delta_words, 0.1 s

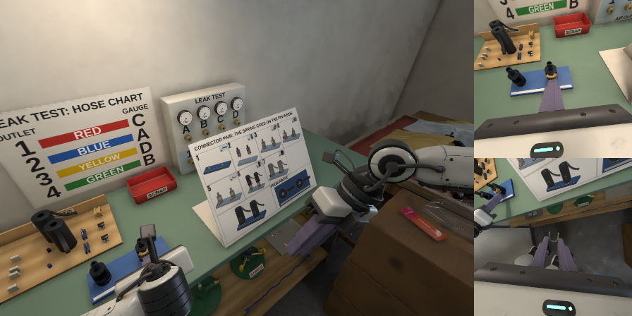R 134 435 286, -44 90 -1, 86 42 29, 24. L -214 507 301, -45 67 60, 80 0 60, 0. Base. Camera 553, 0 56 83, 100 0 0

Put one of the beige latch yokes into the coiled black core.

R close 6 L left 3 away 4 B500500500
